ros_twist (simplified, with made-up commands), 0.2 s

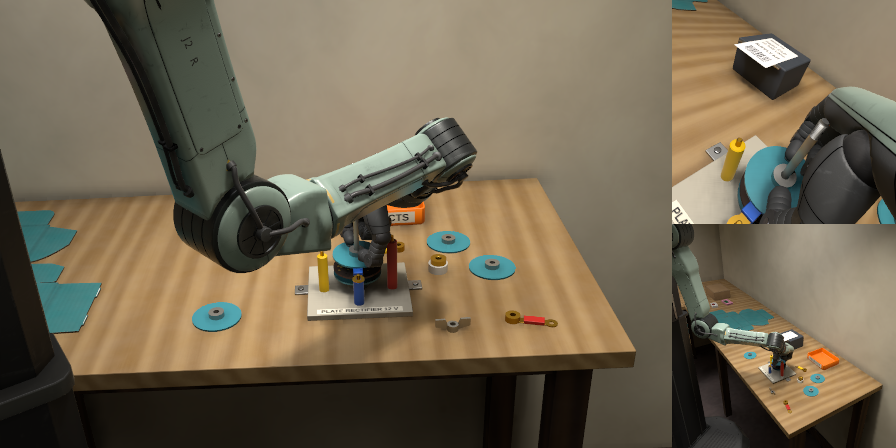R 439 215 913, -22 10 -97, 16 98 6, 17, tips 22 31 128, 23 81 130, 8 52 89, -14 48 80. Base. Camera -135 -673 1528, 46 76 -47, 84 -54 -5

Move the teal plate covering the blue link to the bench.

twist: {linear: {x: 0.000, y: 0.000, z: 0.000}, angular: {x: 0.00, y: 0.00, z: 0.00}}
gripper: {position: 0.012}
thumb: {thumb_x: -0.001, thumb_y: 0.024, thumb_z: -0.005}
index: {index_x: -0.001, index_y: -0.029, index_z: -0.012}
middle: {middle_x: 0.000, middle_y: 0.000, middle_z: -0.011}
ring: {ring_x: 0.000, ring_y: 0.000, ring_z: -0.010}
cmd_vel: {linear: {x: 0.000, y: 0.000}, angular: {z: 0.00}}
